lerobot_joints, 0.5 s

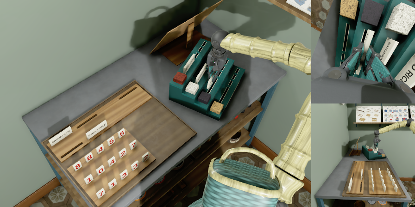R joints 154 51 16 98 -56 -70 77, 728 -509 141, 0 1 -100, 87 49 1, 8. Torso joints 498. Base. Camera -47 294 1337, 52 -31 -80, -52 -85 0
{"j1.pos": 153.8, "j2.pos": 50.5, "j3.pos": 15.9, "j4.pos": 97.9, "j5.pos": -55.7, "j6.pos": -70.5, "j7.pos": 77.4, "grip.pos": 7, "t1.pos": 498.4, "forward.pos": 0.0, "left.pos": 0.0, "turn_left.pos": 0.0}

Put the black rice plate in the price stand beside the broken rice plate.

{"j1.pos": 152.8, "j2.pos": 50.9, "j3.pos": 14.6, "j4.pos": 98.3, "j5.pos": -56.5, "j6.pos": -68.3, "j7.pos": 77.2, "grip.pos": 0, "t1.pos": 498.5, "forward.pos": 0.0, "left.pos": 0.0, "turn_left.pos": 0.0}
